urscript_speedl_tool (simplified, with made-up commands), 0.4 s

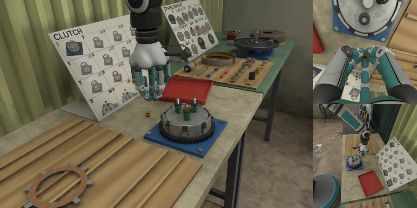R -30 294 635, 0 100 0, -96 0 -28, 9, tips 0 -13 146, 13 -4 146, 8 10 146, -7 10 146, -11 -4 146. Camera 398, -3 45 89, 100 6 0

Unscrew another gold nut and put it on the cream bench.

speedl(in_tool([-0.053, 0.082, 0.099, 0.00, -0.02, 1.98]), a=5)
rq_move(255)
set_thumb([0.003, 0.003, -0.003])
set_index([-0.002, 0.002, -0.002])
set_middle([0.000, 0.000, 0.000])
set_ring([-0.002, 0.001, 0.002])
set_little([0.000, 0.000, 0.000])
